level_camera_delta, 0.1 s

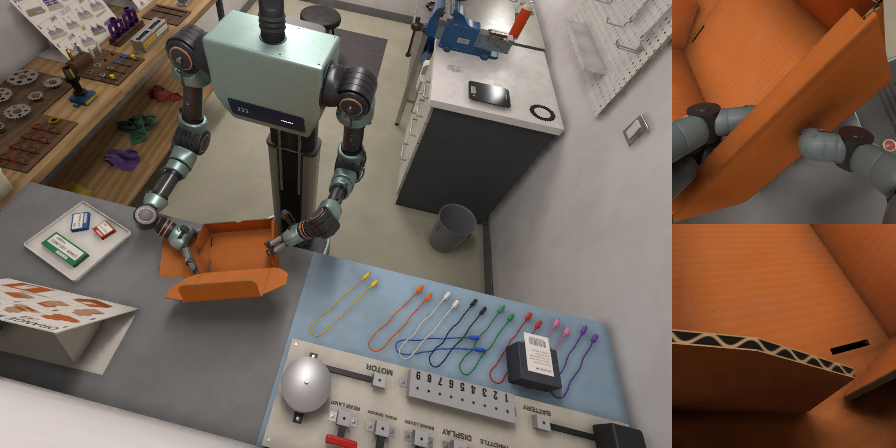R -313 1044 559, 85 47 -23, -26 0 -97, 126, tips 0 -93 134, 12 88 138, -12 85 140. L -105 969 567, -65 75 12, 52 32 79, 26, tips 0 17 125, 12 -20 130, -12 -32 134. Base. Camera 1914, 8 83 56, 99 -10 0

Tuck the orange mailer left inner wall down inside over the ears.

R502502500500501500500t500502501i500500500m500497502 L489512517528474503483t500490497i500508496m500512495 B500500500
